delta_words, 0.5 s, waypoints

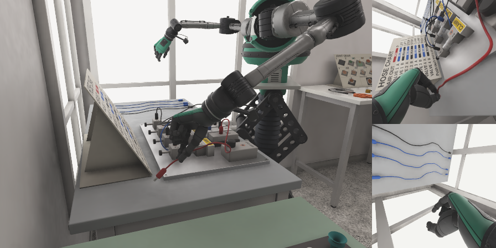R -148 100 1602, -17 65 74, -66 48 -58, 15, tips 15 26 124, 15 68 125, 6 44 74, -10 40 66, -21 39 59. L -14 275 581, -42 86 -29, 56 -1 -83, 0, tips 15 -37 125, 17 -49 125, 6 -45 64, -10 -43 57, -22 -41 52. Base. Camera 365, 0 31 95, 100 0 0

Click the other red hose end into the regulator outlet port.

R right 0 open 1t500500500i500500500m500500500r500500500l500500500 L right 21 down 55 away 8 tipaway 0t500492498i501508497m500500499r500500499l500500500 B500500500
